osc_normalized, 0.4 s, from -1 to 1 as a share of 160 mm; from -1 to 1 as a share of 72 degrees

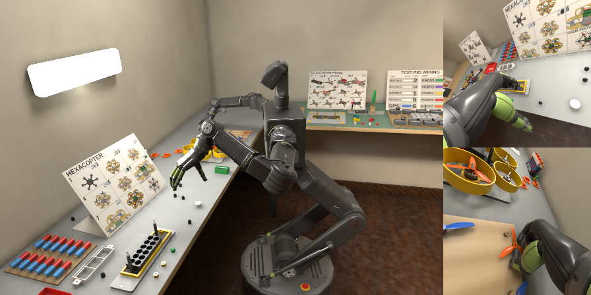R 459 -561 822, 0 0 -100, 71 70 0, 8, tips 18 31 106, 18 63 108, 6 44 74, -10 40 66, -21 39 60. L 402 398 1009, 0 -1 -100, -94 -35 1, 96, tips 15 12 123, 21 -106 124, 4 -106 125, -13 -107 122, -28 -104 102. Base. Camera 159 1434 1590, 10 -91 -39, -99 -7 -8

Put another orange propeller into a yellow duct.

[0.000, -0.002, 0.002, 0.000, 0.000, 0.000, 1.00, 0.000, 0.016, 0.000, 0.005, -0.036, -0.004, 0.000, 0.000, 0.000, 0.000, 0.000, 0.000, 0.000, 0.000, 0.000, 0.000, 0.000, 0.000, 0.000, 0.000, 0.000, -1.00, 0.000, 0.000, 0.000, 0.000, 0.000, 0.000, 0.000, 0.000, 0.000, 0.000, 0.000, 0.000, 0.000, 0.000, 0.000, 0.000, 0.000, 0.000]
